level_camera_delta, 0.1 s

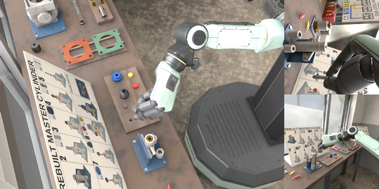R -16 839 410, -74 66 -14, 8 -12 -99, 0, tips 19 45 148, 22 67 151, 8 52 77, -13 50 69. Camera 985, 0 87 49, 100 1 0

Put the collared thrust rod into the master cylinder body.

R521471461500500500500t502510497i502489496m500501499r500501499
